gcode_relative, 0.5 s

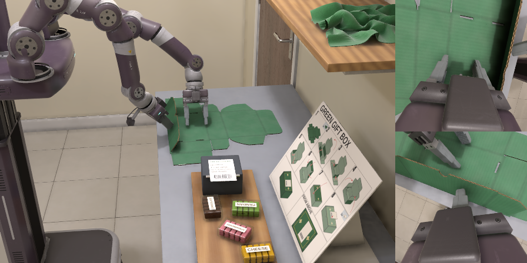R 478 -51 904, 51 31 -80, 52 -85 0, 0. L 586 2 880, 0 -48 -88, -100 1 0, 60. Base. Camera 460 -1665 1768, 7 87 -49, 100 -9 -2

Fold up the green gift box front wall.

T1 G91 G1 X-47.8 Y-23.9 Z11.3 A-26.1 B-7.1 C29.0 S0.0
T2 G91 G1 X0.0 Y0.0 Z0.0 A0.0 B0.0 C0.0 S60.4
